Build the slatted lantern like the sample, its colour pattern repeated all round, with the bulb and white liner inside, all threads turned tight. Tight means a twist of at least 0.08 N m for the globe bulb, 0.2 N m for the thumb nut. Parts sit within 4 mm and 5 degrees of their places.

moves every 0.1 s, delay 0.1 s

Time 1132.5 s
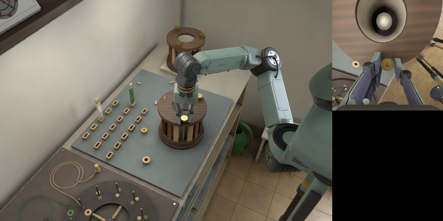C546 R515713448500600500598500481024e592678487

R500499500500564500500e501498499
R500499501500565500500e501499499
R501499501500565500500e500499499
R501498501500565500500e501498499
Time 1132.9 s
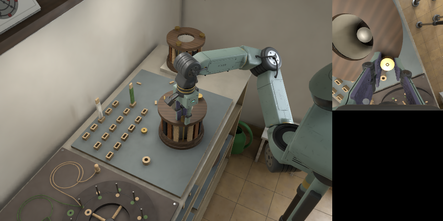C546 R515713448500600500547500412025e592678487

R500499500500565500500e500499500
R500499500500563500500e499500500
R500499500500563500500e499501500
R501499500500565500500e501497498
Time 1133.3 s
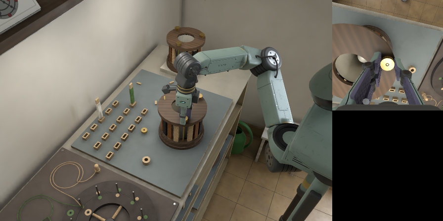C546 R515713448500600500461500408025e592678487

R500499501500565500500e501497499
R500499500499564499500e499499500
R500499501500565500500e498501500
R500499501500565500500e502497498
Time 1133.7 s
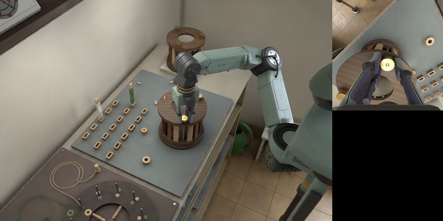C546 R515713448500600500404500472025e592678487

R500499500500561500500e501497498
R500499500500540500500
R500499500500518500500
R500499501
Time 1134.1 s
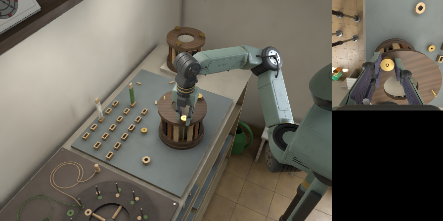C546 R515713448500600500408500539025e593677486

hold
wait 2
R500499501500512500500e502496498
R500499501500521500500
R500499500500517500500
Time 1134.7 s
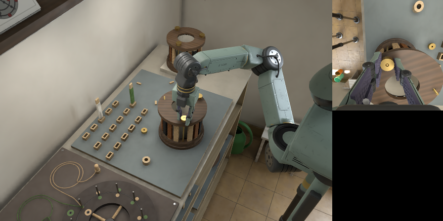C546 R515713448500600500410500544025e593676486

R499499500500508500500
R499499500
hold
R499499500500501500519
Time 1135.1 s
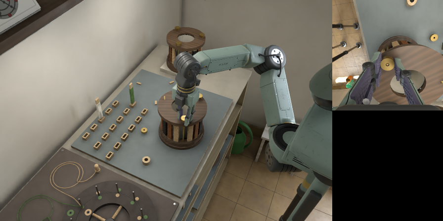C546 R515713448500600500418500557025e594674485

hold
hold
hold
hold
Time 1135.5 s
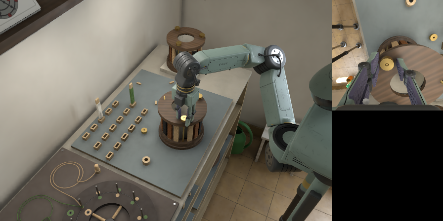C546 R515713448500600500418500558040e594674485

hold
R500499500
R498492501500499500500
R495485503500495500500
R486485507500481501500
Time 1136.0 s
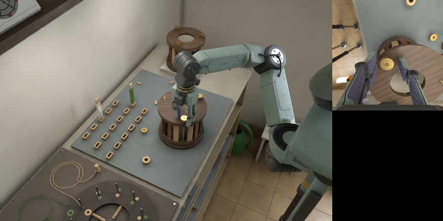C546 R515712448500600500418500558044e594674484

R477490512500466500500
R469494515500454500500e462522506
R466495516500450500500e460522503
R465495517501447501500e460521500
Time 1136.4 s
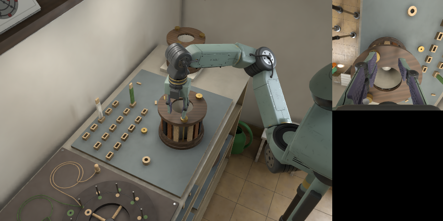C546 R506707452500600499402500520044e584678485

R465496518501447501500
R465498517501448501500e467510492
R465501517501448500500e472503489
R467507517501447500500e474506490
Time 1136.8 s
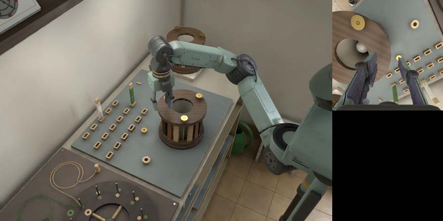C546 R492705459500600499414500448044e569685484

R470516515500446501500e481506493
R477527512500446501500e490509499
R484532509501448501500e495514504
R489537506500447501500e500514507
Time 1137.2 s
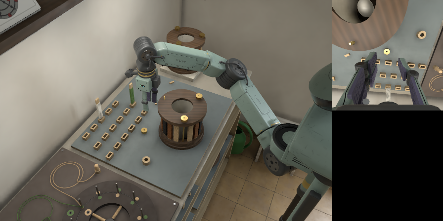C546 R480711465501600499473500404044e560687480

R492538504500448501500e502515508
R493538504500447501500e502516508
R493538503500448501500e501512506
R494538503500452500500
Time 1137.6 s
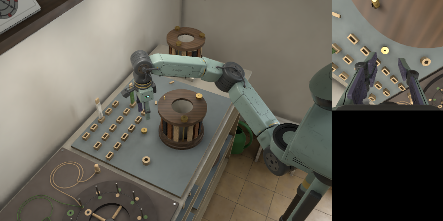C546 R476726467500600500546500411044e560694483

R495538503500457500500
R497533502500473500500
R499525501
R500514500
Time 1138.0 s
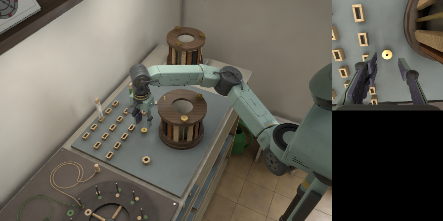C546 R474742468500600500587500450044e560701486

hold
hold
hold
R500508500
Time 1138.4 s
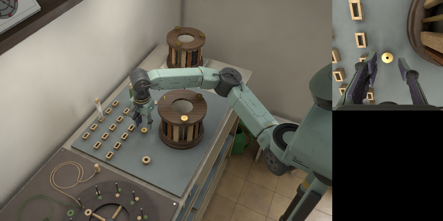C546 R474745468500600500587500451044e560703486

R500517500
R500523500
R500520500
R500512500
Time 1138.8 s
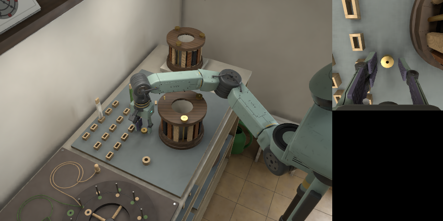C546 R474752468500600500587500451044e560706487

hold
hold
hold
R500499500500500501475
hold
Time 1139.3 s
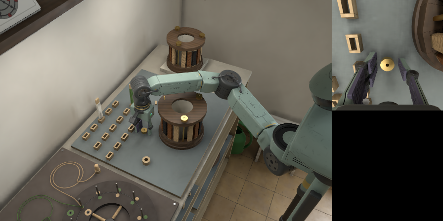C546 R474754468500600500587500451044e561707488

hold
hold
hold
hold
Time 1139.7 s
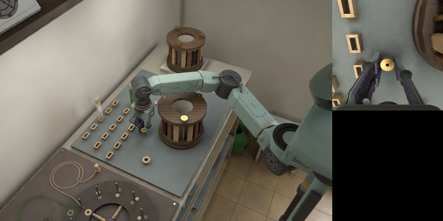C546 R474754468499600500587501451026e561707488

hold
hold
R500495500
R500486500
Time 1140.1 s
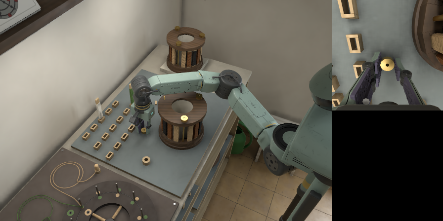C546 R474754468499600500587501451025e561707488

R501473500500491500500
R502462501500476500500
R503454502500462500500e500471492
R504450501500454499500e501470490
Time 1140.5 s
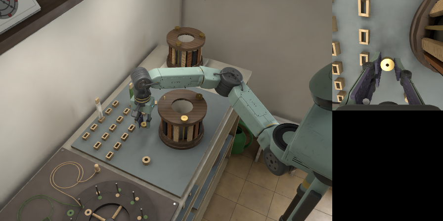C546 R474742468499600500596501471025e561703487

R505448502500450500500e499474490
R504450502500449500500
R506451503501450500500
R510452504501450500500
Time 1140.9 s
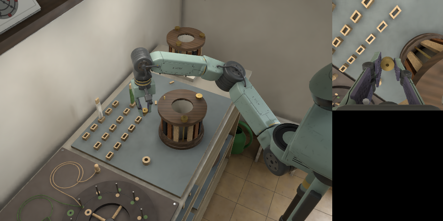C546 R476721469499600499592501539025e561692483

R518460507500452500500
R528472512500453499500e519490505
R535485516500456499500e530492511
R537495516500459500500e535496514
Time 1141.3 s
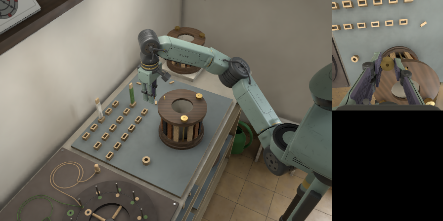C546 R485706473499600500547500588025e564687482

R531502513500467500500e531502513
R520508509500481500500
R510508505500492499500
R504505502
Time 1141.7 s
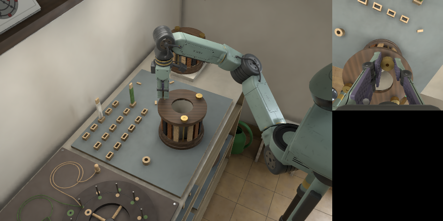C546 R496707478499600500510500599025e576687487

R501501500
hold
hold
R499501500500505500500
R499501501500510500500
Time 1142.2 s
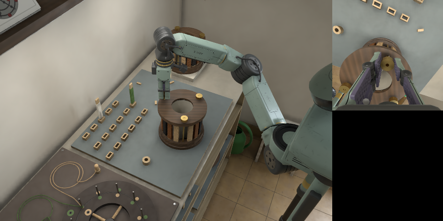C546 R496708478500600500509500600025e577687488

R499501501500509500500
hold
hold
hold
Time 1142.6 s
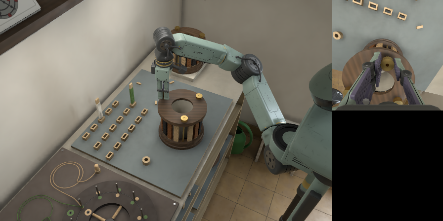C546 R496708478500600500519500598025e577687488

R500500500500508500500
R500501500500518500500
R500503500500529500500
R500505500500535500500
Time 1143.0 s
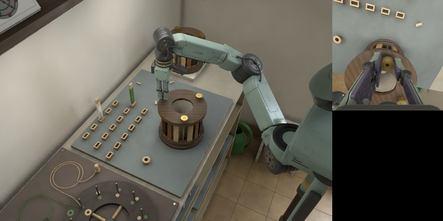C546 R496709478500600500530500595025e577686488

R500509500500528500500
R500511500500515500500
R501508500
hold
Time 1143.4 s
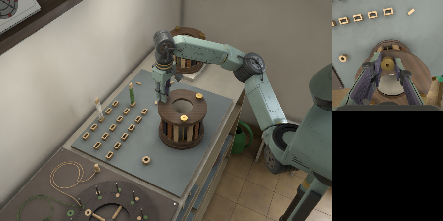C546 R496712478500600500563500578025e579686488

R500503500500500500500
hold
hold
R500503500500511500506
R501503500500524500500
